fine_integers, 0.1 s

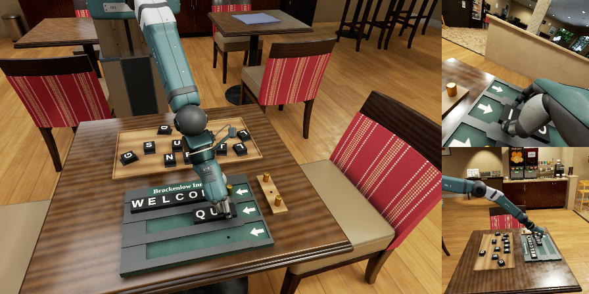R 785 156 793, 6 31 -95, 97 -23 -2, 21, tips 16 21 124, 15 70 126, 7 44 65. Camera 1182 -1 1328, -74 25 -62, 32 95 1
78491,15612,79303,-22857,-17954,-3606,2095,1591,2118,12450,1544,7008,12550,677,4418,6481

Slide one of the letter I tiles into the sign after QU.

78419,15729,79636,-22818,-18065,-3540,1857,1590,2165,12450,1541,6958,12550,678,4427,6483
